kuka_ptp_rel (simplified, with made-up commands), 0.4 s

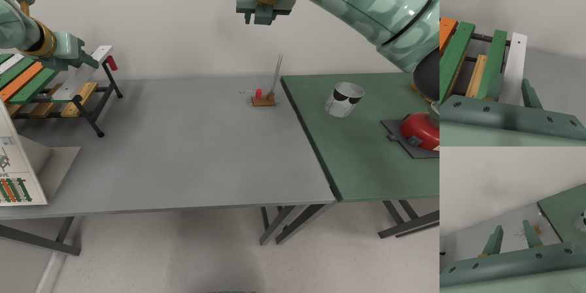R joints 109 21 -73 81 78 -105 -83, 724 -123 311, 78 -11 -62, -15 -99 -1, 43. L joints 116 56 -97 88 89 -65 -125, 708 350 214, 70 -3 -72, -4 -100 0, 39. Torso joints 212. Base. Camera 200 -3 458, 63 -3 -78, -4 -100 0

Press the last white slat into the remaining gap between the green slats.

L: PTP_REL {A1 -1.76, A2 -0.87, A3 3.63, A4 -15.79, A5 6.92, A6 1.25, A7 -15.85}
L: GRIP(28.8)
